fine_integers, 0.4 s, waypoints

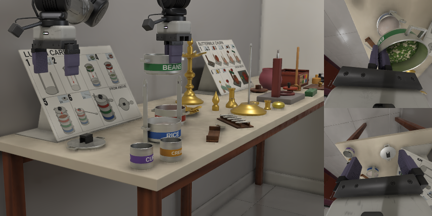R 611 -108 233, 0 0 -100, 3 -100 0, 94. L 310 39 247, 0 0 -100, -34 -94 0, 6. Base. Camera 1327 684 331, -82 -55 -18, -56 83 0
61129,-10849,23318,31397,499,15,9400,30978,3933,24691,-30897,5423,-26,585,0,0,0

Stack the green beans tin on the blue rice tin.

61138,-10850,23327,31394,499,14,9400,30972,3950,23434,-31018,5434,-21,494,7,-1,-1
